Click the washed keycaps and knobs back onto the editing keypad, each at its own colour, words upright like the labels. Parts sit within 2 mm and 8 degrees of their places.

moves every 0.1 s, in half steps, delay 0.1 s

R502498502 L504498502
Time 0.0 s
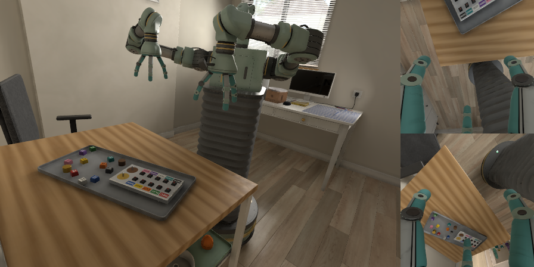C521 R444530505500600500595500468142t500418647i571541647m429541647e411495561 L520535427500600500405500531142t500582647i571459647m429459647e589485442

B503500504
B510502515
B520504530
B531506545
R506498490 L504504490 B539508557
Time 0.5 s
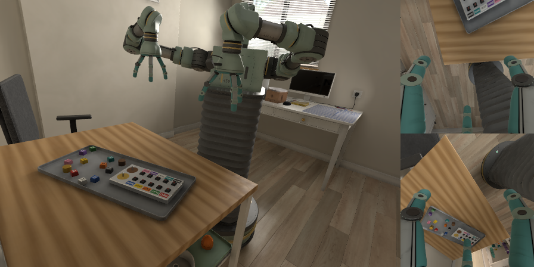C521 R447530490500600500597500476142t500418647i571541647m429541647e410495542 L529535418500600500403500524142t500582647i571459647m429459647e596485437

B545510565
B549511571
B550512573
B548512572
B545510567
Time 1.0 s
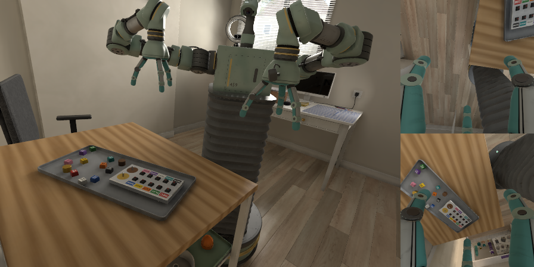C521 R467530438500600501600500501142t500418647i571541647m429541647e417495481 L564536389500600500400500499142t500582647i571459647m429459647e624485426

B540508559
B532507547
B523505534
R500496508 B512502519
hold
